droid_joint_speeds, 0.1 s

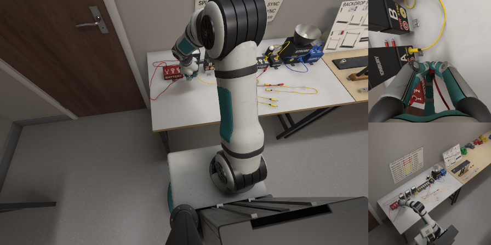R joints -10 32 105 -36 34 -77, 648 20 858, 28 -29 -92, -38 85 -38, 15, tips 0 -9 146, 10 -1 147, 11 15 146, -11 14 146, -10 -1 147. Torso joints 614. Base. Camera 4 177 1539, 44 -7 -90, -17 -99 0

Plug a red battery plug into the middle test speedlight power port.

[0.47, -0.32, 0.66, 0.03, -1.34, -1.01, 1.00, 0.000, 0.000, 0.000, 0.000, 0.000, 0.000, 0.000, 0.000, 0.000, 0.000, 0.000, 0.000, 0.000, 0.000, 0.000, 0.000, 0.000, 0.000, 0.00]
